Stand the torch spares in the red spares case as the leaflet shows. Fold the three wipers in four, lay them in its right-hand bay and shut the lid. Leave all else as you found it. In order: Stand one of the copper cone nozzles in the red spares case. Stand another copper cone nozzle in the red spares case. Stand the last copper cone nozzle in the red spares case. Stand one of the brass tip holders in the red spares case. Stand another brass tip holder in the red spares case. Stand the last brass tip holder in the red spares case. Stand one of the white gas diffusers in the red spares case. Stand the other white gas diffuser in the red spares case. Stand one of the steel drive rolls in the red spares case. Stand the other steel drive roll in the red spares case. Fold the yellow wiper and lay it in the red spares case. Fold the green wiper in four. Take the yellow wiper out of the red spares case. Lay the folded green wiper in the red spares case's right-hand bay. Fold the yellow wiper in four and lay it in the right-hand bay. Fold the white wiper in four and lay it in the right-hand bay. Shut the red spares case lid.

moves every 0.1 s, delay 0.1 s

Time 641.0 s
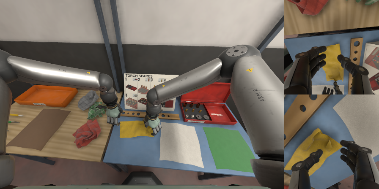C545 R514654324501600500578500437047t500467645i523532647m500532647r477532647e572535320 L459641333500600500524500597030t500525645i523477647m500477647r477477647e400532308 E500545

R500503499500493500500
R500501499500495501500
hold
hold
R501500499
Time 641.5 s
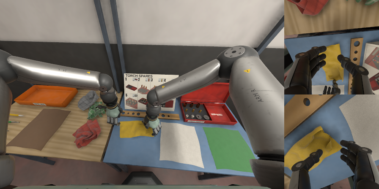C545 R514655324500600500583500445047t500467645i523532647m500532647r477532647e572536320 L459641333500600500524500597030t500525645i523477647m500477647r477477647e400532308 E500545

R501502499
R501504499
R501505499
R501505499
R500505499
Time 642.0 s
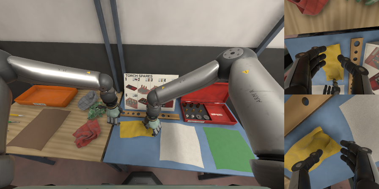C545 R514657324500600500583500445047t500467645i523532647m500532647r477532647e571537320 L459641333500600500524500597030t500525645i523477647m500477647r477477647e400532308 E500545

R500505499
R501505499
R501505499
R501505499
R501505499e500509501
